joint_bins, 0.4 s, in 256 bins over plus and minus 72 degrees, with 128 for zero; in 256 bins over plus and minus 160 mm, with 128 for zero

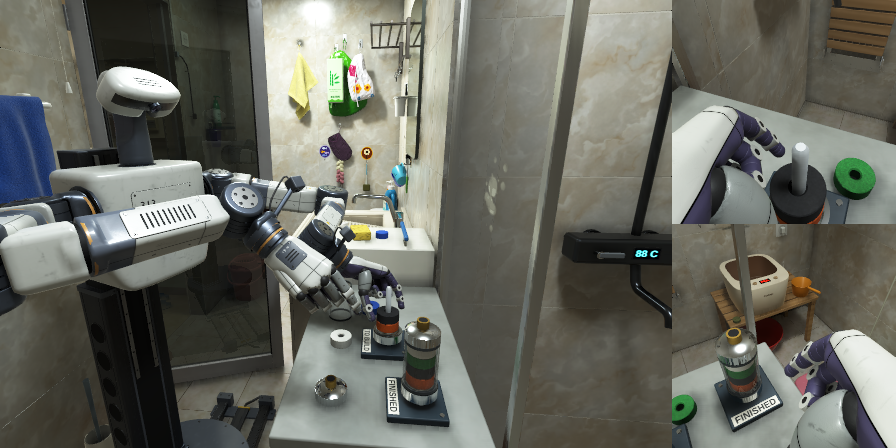R joints 96 38 -90 112 -130 72 -60, 604 -52 202, 26 51 -82, 89 -45 0, 54, tips 15 0 124, 15 93 126, 6 43 74, -10 41 65, -21 40 59. L joints 79 35 -89 107 31 -94 144, 628 139 90, 50 -26 -83, -49 -87 -2, 49, tips 15 -2 125, 15 -88 125, 6 -44 67, -10 -41 58, -22 -39 53. Torso joints 650. Base. Camera 846 -537 482, -43 86 -27, 89 45 -1

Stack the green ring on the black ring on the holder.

128 128 128 128 128 128 128 143 128 128 128 128 128 128 128 128 128 128 128 128 128 128 128 131 139 124 132 128 152 105 129 128 126 128 128 128 128 128 128 132 128 128 130 128 127 131 129 128 128 128
